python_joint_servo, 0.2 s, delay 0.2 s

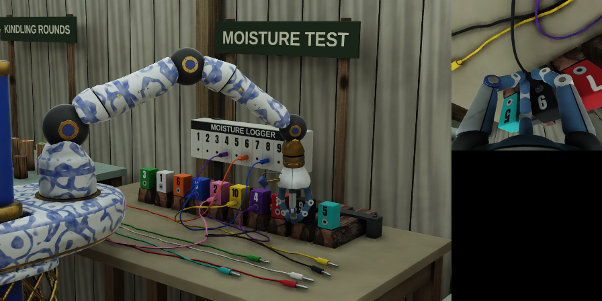R joints 30 59 -11 69 16 50 -74, 554 -344 856, 8 0 -100, 88 47 8, 8, tips 0 -11 145, 15 9 146, -8 1 142. Torso joints 564. Base. Camera -920 -1345 1364, 75 64 -18, 65 -76 1
arm.servo_j([0.524, 1.025, -0.192, 1.198, 0.280, 0.879, -1.285])
arm.gripper.move(0.008)
arm.move_thumb(0.000, -0.011, 0.145)
arm.move_index(0.015, 0.009, 0.146)
arm.move_middle(-0.008, 0.001, 0.142)
torso.move(0.564)
base.move(0.000, 0.000, 0.000)

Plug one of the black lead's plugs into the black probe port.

arm.servo_j([0.474, 0.914, -0.205, 1.454, 0.282, 0.562, -1.293])
arm.gripper.move(0.009)
arm.move_thumb(0.000, -0.012, 0.146)
arm.move_index(0.016, 0.009, 0.146)
arm.move_middle(-0.009, 0.001, 0.143)
